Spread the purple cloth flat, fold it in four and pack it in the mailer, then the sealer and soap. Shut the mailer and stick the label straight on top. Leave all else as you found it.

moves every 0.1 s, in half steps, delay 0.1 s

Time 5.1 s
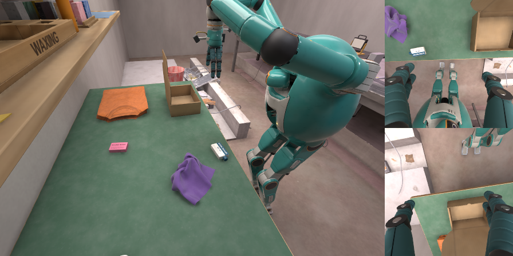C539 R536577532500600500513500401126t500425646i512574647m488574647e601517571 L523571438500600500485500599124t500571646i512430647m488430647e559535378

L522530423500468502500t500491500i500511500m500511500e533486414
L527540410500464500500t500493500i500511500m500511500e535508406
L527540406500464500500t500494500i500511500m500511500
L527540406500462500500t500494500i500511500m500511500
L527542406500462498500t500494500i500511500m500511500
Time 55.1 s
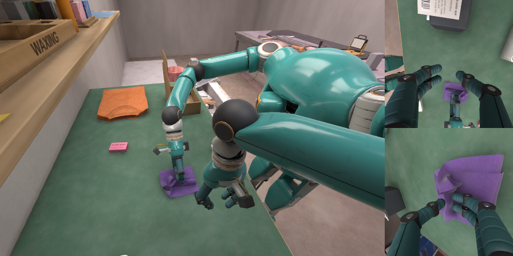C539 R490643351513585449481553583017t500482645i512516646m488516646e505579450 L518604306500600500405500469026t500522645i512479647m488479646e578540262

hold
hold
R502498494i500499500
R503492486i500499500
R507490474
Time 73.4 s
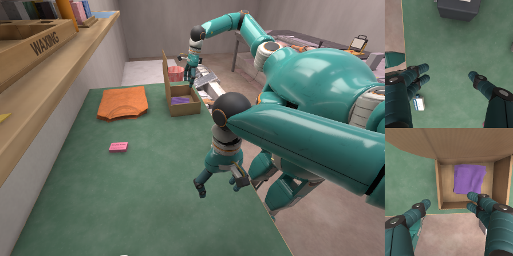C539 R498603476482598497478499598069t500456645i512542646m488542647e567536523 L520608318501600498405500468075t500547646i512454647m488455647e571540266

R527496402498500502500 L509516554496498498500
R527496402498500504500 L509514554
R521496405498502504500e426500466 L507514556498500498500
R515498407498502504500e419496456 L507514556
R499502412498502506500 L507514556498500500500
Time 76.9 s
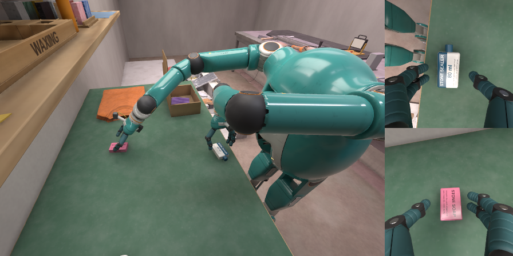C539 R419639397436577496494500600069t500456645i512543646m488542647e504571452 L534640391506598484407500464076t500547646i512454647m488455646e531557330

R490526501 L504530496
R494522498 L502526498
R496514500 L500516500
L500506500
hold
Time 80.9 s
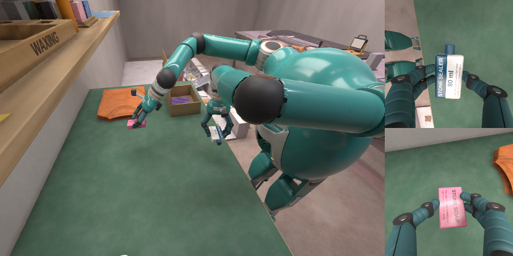C539 R443615403439579494490500600039t500475644i512529647m488534646e508553474 L526618386501599483400500496044t500530645i512469647m488469647e532545323

R596482525501492490500 L483482481498558500500
R594484529501492488500 L485484479498558500500
R592486533503494488500 L485482479500558500500e510486471
R588490537503494486500 L485482479500558500500e510486469
R587494545503494484500 L483484479500560500500e510490467
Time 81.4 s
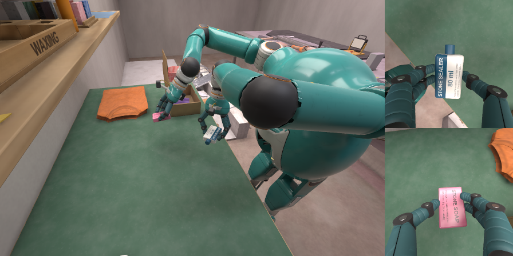C539 R469610410446584491484500599039t500475644i512529647m488534646e514547487 L522613381492598485413500549044t500530645i512469647m488469647e534543316

R585498551503494484500 L485486479500560498500
R583496554503494484500e545476552 L485482479500558500500
R579500554505494484500 L485482479500558500500
R564500543505496486500 L483482479498558500500
R546500532503498488500 L485486481498552500500
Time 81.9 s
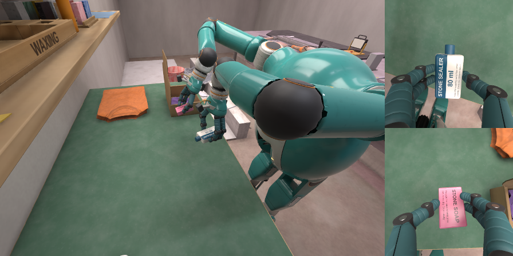C539 R493609423459591491478500598039t500475644i512529647m488534646e526542501 L517609375485598492453500588044t500530645i512469647m488469647e537541307

R523500517t500519494i500479494m500485497 L491492488500532500500
R508502506
hold
hold
hold
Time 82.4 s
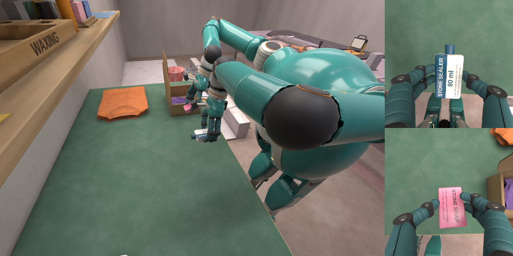C539 R499609427464593491477500597039t500474645i512528647m488534646e530541505 L515607373483598496477500597044t500530645i512469647m488469647e539541302

hold
B500499500
B499497500
B499495500
L500498502 B499492500
B499490500
B499487500
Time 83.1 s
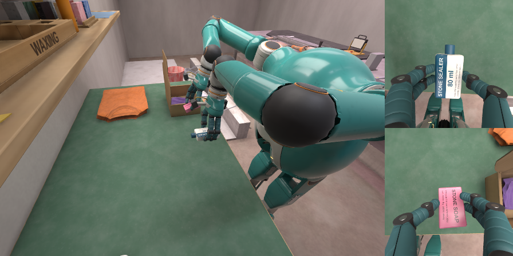C539 R499609429464593492477500597039t500474645i512528647m488534646e529541507 L515607375483598496476500597044t500530645i512469647m488469647e539541304

B498484500
B497482500
L500500502 B497480500
B497478500
B497476500
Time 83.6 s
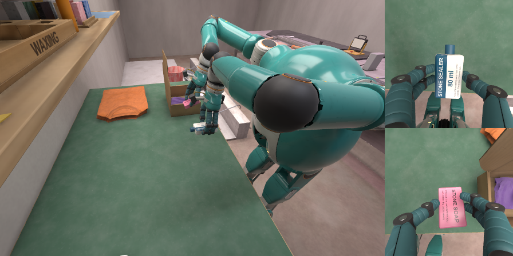C539 R498609438464593492477500597039t500474645i512528647m488534646e529541516 L514607384483598496476500597044t500530645i512469647m488469647e538541313

B497474500
B497471500
B496469500
B496468500
B496467500
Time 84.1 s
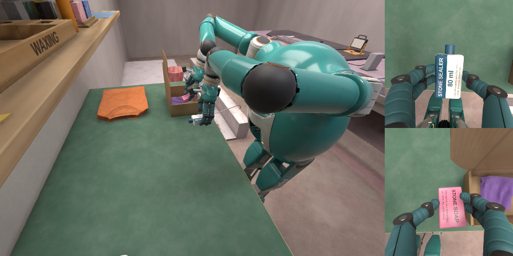C539 R497609453464593492477500597039t500474645i512528647m488534646e527541531 L512607399483598496476500597044t500530645i512469647m488469647e536541328

B496466500
B496464500
B495463500
B495462500
B495462500
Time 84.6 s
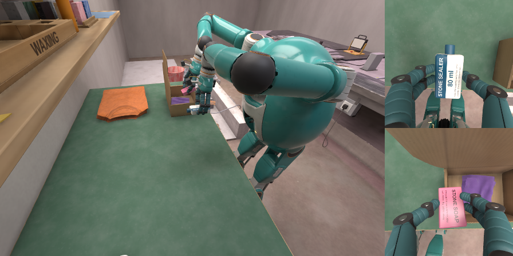C539 R494609473464593492477500597039t500474645i512528647m488534646e525541550 L510607418483598496476500597044t500530645i512469647m488469647e534541348

B495461500
B495461501
B495461501
B495461500
B495460500
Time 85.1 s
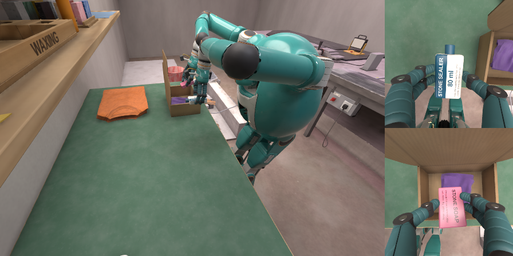C539 R492609494464593491477500597039t500474645i512528647m488534646e522541571 L507607440483598496476500597044t500530645i512469647m488469647e532541369

B496461500
B496462500
B495463500
B495464500
B495465500
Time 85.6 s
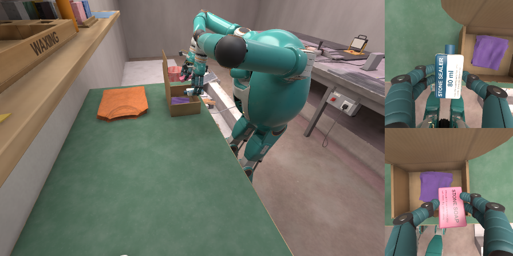C539 R490609516464593491477500597039t500474645i512528647m488534646e520541593 L505607461483598496476500597044t500530645i512469647m488469647e530541391

Rt500519494i500479493m500486497 B496465500
B496467500
B496469500
B496470500
B497472500
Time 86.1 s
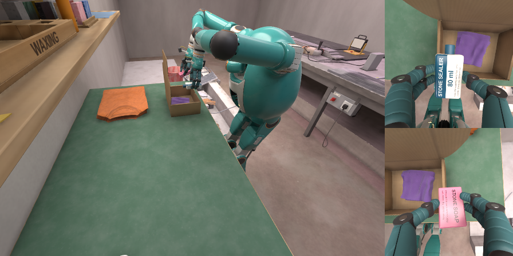C539 R488609534464593491477500597039t500474645i512528647m488534646e518541612 L503607480483598496476500597044t500530645i512469647m488469647e528541409

B497474500
B497476500
B497479500
B498481500
B498483500
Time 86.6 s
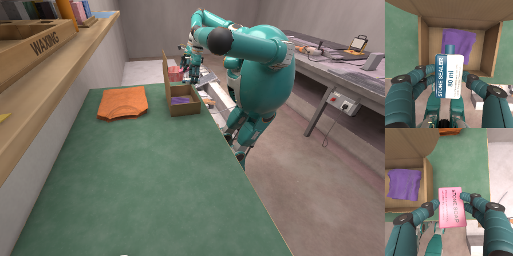C539 R486609548464593491477500597039t500474645i512528647m488534646e516541626 L501607494483598496476500597044t500530645i512469647m488469647e526541423

B498486500
B498489500
B499491500
B499493500
B500496500
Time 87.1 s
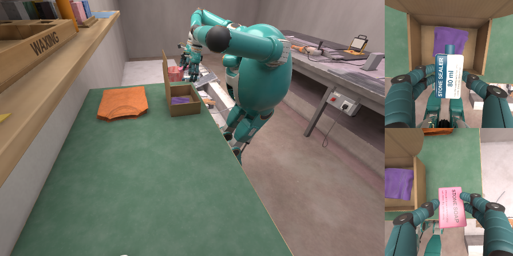C539 R485609556464593491477500597039t500474645i512528647m488534646e515541633 L501607501483598496476500597044t500530645i512469647m488469647e525541431

hold
hold
hold
hold
hold
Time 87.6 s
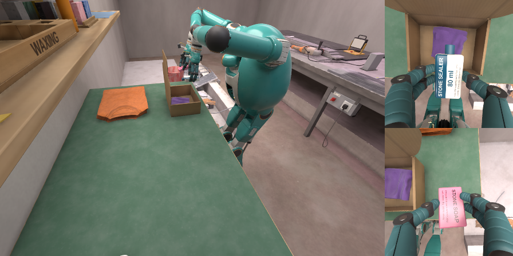C539 R485609556464593492477500597039t500474645i512528647m488534646e515541634 L500607502483598496476500597044t500530645i512469647m488469647e525541432

L485512479
L468528458
L457544444
L455554442
L466562456
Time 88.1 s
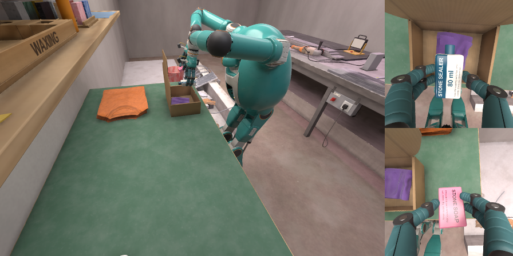C539 R485609556464593491477500597039t500474645i512528647m488534646e515541634 L494612494483598496476500597044t500530645i512469647m488469647e527545426

L478568473t500479494m500519495
L491576488
L498580496
L500568500
L500550500
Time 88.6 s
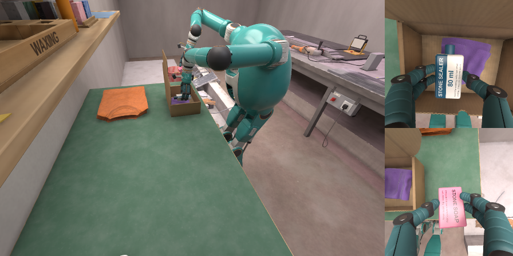C539 R485609556464593491477500597039t500474645i512528647m488534646e515541634 L489632488483598496476500597044t500531645i512469647m488470646e527557423

L502538500500500500500
Ri500478492 L502530502
L500516502
L500504500
hold
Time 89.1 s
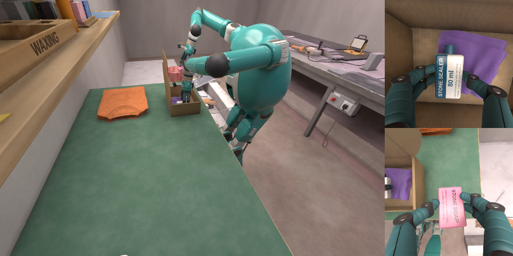C539 R485609556464593492477500597039t500474645i512528647m488534646e515541634 L489642488483598496476500597044t500531645i512469647m488470646e526563424

hold
Lt500484496i500514497m500514497
Lt500494499i500505499m500505499
Lt500501500i500499500m500499500
Lt500502500i500498500m500498500
Lt500503500i500497500m500497500
Lt500503500i500496500m500496500
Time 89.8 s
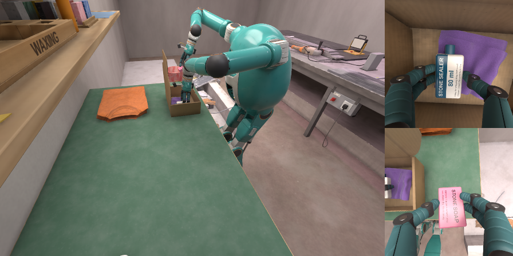C539 R485609556464593491477500597039t500474645i512528647m488534646e515541634 L489642488483598496476500597048t500533646i512468647m488468647e526563424

Lt500507500i500494500m500493500
Lm500495500
Lt500504500
hold
Lm500499500
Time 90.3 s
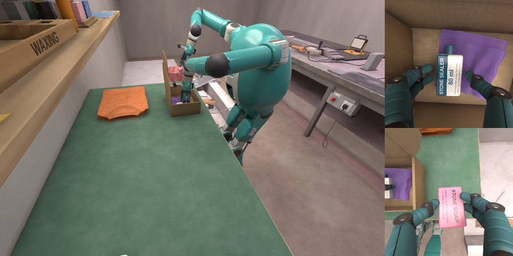C539 R485609556464593491477500597039t500474645i512528647m488534646e515541634 L489642488483598496476500597061t500540646i512462647m488462647e526563424

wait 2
R497502484498500504500 L500478500
R494502468498500508500 L500454500e502466496
R494502460498500508500 L498436500e504454496
R492504460496500508500 L500426500
R492504462497500510500 L500414498500496500500
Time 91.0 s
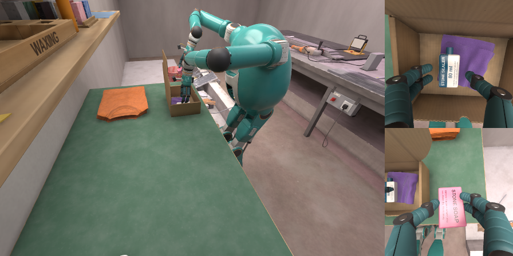C539 R484610550459591490477500597039t500474645i512528647m488534646e510542629 L489631488483598496476500597062t500540646i512462647m488461647e527558423

R494504462499500510500 L502410492502492498500
R496504460498498508500 L507420482502480498500
R496506456496498508500 L510436469504464498500
R497508440497500510500 L512450457506450496500
R498510422497500514500e453516412 L515462449506442496500
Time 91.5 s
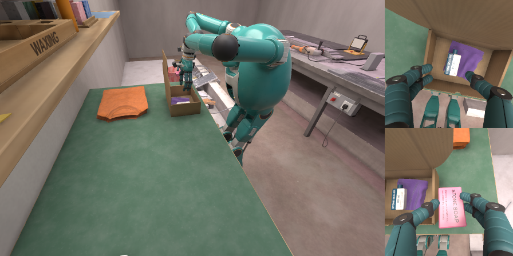C539 R481611538451586488476500597039t500474645i512528647m488534646e502546619 L491610483485599495456498590062t500540646i512461647m488461647e531546419

R501512406497500514500 L517468445506438496500
R502514398495500514500 L517466445506438496500e536476466
R503520404495500514500 L515464445508438496500e540474466
R502530418497500512500 L517466445508438496500
R501546444498500508500 L517468445506438496500
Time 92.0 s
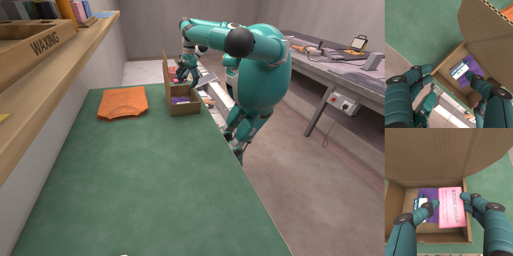C539 R481616512440579485476500597039t500474645i512528647m488534646e491552591 L495601468493600495414496550062t500540646i512461647m488461647e540540410

R502558466498500506500 L517466447506438496500
R501570486 L517466447506438496500
R502576496 L515466447506438496500
R500566500 L515468451506444496500
R500550500e502528496 L514474457504452498500
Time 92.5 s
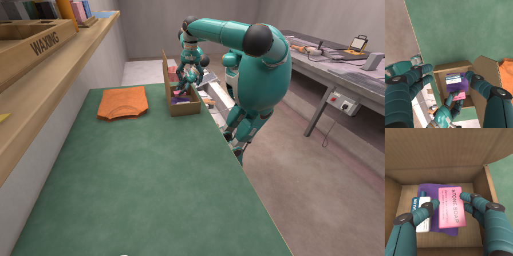C539 R481634506437577485477500597039t500474645i512528647m488534646e489565580 L499592453499600499400499493062t500540646i512461647m488461647e551536401

R500536500e502518496 L507486476502472498500
R502528500e502516498
R500518502 L500502500500500500500
L500500500
R500500500 L500500500500500500500
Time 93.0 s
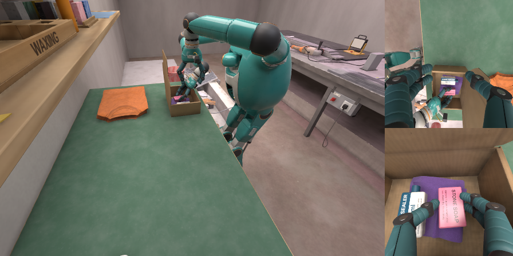C539 R481642506437576485477500597039t500474645i512528647m488534646e489571578 L501589448500600500403500476062t500540646i512461647m488461647e556535398

hold
hold
hold
R500498498
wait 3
Rt500509497i500488496m500493499
Rt500501500i500499500m500499500
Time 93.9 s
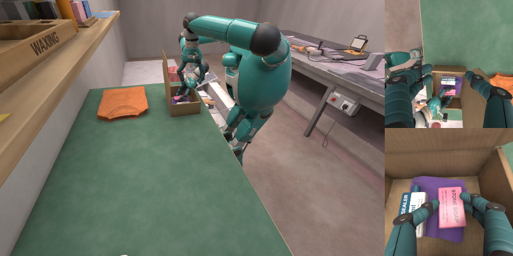C539 R481641506437577485476500597039t500474645i512528647m488534646e489571578 L501589448500600500403500476062t500540646i512461647m488461647e556535398

Rt500498500i500502500m500502500
Rt500498500i500503500m500503500
Rt500497500i500505500m500504500
Rt500489500i500509500m500507500
Rt500490500m500505500
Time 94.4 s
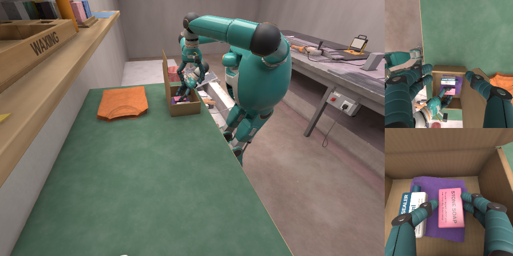C539 R481641506437577485476500597045t500471645i512531647m488537646e489571578 L501589448500600500403500476062t500540646i512461647m488461647e556535398

Ri500505500m500501500
Rm500497500
Rm500497500
hold
hold
R500480500 L492496506t500492500i500508500m500508500
